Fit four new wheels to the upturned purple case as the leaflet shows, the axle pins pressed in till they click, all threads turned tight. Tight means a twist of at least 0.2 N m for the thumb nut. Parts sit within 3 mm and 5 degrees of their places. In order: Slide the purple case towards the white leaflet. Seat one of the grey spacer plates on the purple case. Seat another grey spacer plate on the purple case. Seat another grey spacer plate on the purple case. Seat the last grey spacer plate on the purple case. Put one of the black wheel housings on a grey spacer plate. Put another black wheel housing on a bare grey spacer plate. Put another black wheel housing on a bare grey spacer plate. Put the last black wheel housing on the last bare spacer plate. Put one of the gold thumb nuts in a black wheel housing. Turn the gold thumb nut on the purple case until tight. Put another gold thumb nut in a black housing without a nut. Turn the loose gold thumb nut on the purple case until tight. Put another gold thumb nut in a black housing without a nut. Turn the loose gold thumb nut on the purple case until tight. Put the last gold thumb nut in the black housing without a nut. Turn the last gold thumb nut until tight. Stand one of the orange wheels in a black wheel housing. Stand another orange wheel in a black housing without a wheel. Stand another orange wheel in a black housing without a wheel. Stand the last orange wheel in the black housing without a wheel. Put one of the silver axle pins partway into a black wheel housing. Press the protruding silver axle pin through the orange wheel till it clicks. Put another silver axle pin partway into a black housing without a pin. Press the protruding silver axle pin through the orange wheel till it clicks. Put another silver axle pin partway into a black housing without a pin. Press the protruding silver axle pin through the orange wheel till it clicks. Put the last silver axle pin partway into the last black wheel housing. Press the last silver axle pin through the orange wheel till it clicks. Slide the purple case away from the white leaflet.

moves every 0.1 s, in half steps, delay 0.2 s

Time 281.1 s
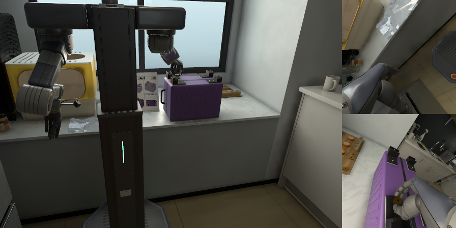C524 R516605661502600503596499472019t513530624i523563625m505564625r490543556l478542551e501557590 L364642497487586451528456415096t515512623i521394624m504394625r487393622l472396602e394568426

Rt505518495i499493498m500491497
hold
Rt503510498i499496499m500495498
R500498500498498500500t500501500i500499500m500499500
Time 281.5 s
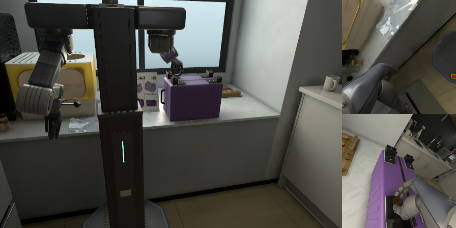C524 R516604661502600503595499470019t514530624i523563625m505564625r490543556l478542551e500556590 L364642497487586451528456415096t515512623i521394624m504394625r487393622l472396602e394568426

R500496500498494500500t500499500i500501500m500501500
R500492500500486502500t500498500i500503500m500503500
R502492500500470502500t500498499i500503499m500503499
R502492498498448502500i500502500e556546467
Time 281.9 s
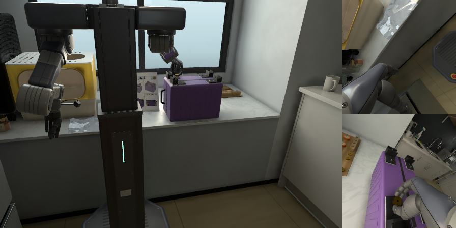C524 R516604662502600503597499475023t513527624i523565625m505566626r490543556l478542551e502557590 L364642497487586451528456415096t515512623i521394624m504394625r487393622l472396602e394568426

R501494494498428500500e568554456
R501498494500416500500t501499500m500501500r500499502l500499501
R499500496500412502500i500501500
R497500497500410502500l500499501
